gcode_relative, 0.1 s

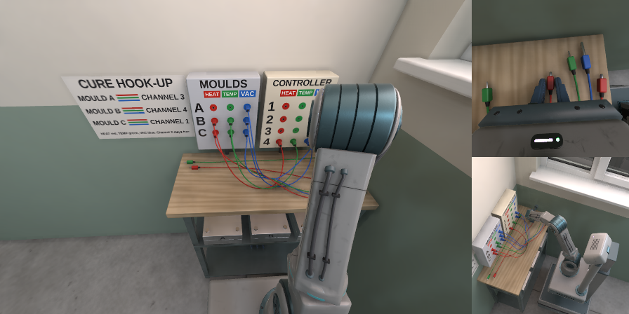R 462 -284 16, -1 -49 -87, -100 1 0, 20. Base. Camera 8 145 539, 76 -4 -65, -6 -100 0

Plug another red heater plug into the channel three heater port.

G91 G1 X0.0 Y0.0 Z0.0 A0.0 B0.0 C0.0 S0.0
